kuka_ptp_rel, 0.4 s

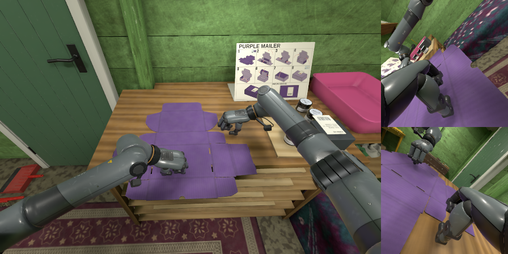R joints 51 34 -32 51 106 -76 -82, 660 -149 20, 3 34 -94, 6 94 34, 11, tips 17 15 108, 25 42 64, 6 44 75, -13 40 67. L joints 21 51 -44 124 64 -51 -31, 459 44 13, 16 -13 -98, -11 98 -15, 11, tips 17 -16 108, 25 -42 64, 6 -44 75, -13 -40 67. Torso joints 623. Base. Head 0 45. Camera 132 0 581, 71 0 -71, 0 -100 0

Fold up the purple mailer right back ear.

R: PTP_REL {A1 0.30, A2 -0.64, A3 -0.08, A4 -0.89, A5 -0.22, A6 0.12, A7 -0.32}
R: GRIP(11.3)
L: PTP_REL {A1 -0.33, A2 -1.02, A3 -1.16, A4 -2.42, A5 -0.24, A6 1.37, A7 -1.83}
L: GRIP(10.8)
